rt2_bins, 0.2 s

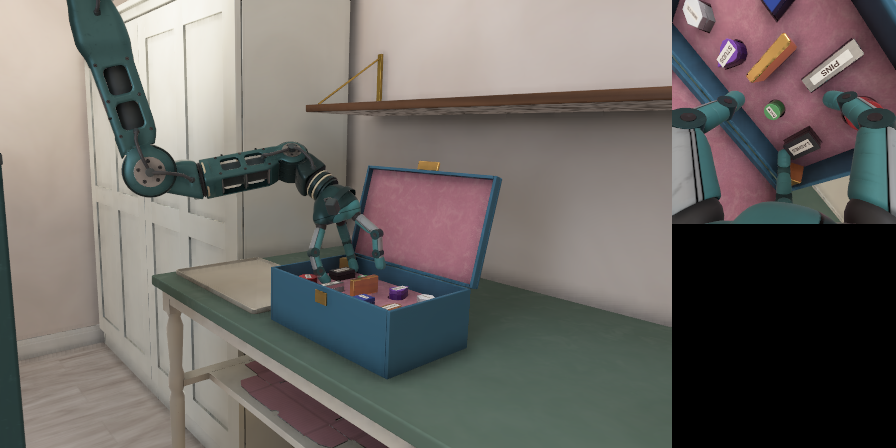R 478 -214 102, 15 -30 -94, -38 86 -34, 102, tips 0 -59 152, 51 29 153, -52 30 152. Base. Camera -91 -983 349, 56 81 -17, 83 -56 2

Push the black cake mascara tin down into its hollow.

0 131 128 131 128 128 128 79 128 128 128 128 128 128 128 128 128 128 128 128
